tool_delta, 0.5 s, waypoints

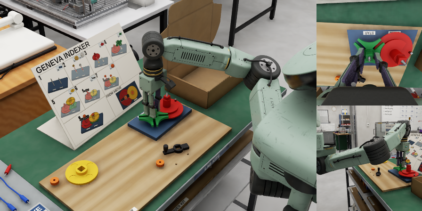R -16 841 1131, 0 100 0, 63 0 78, 28. Base. Camera 926, 0 59 81, 100 0 0

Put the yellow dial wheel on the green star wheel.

R500491449500500500518
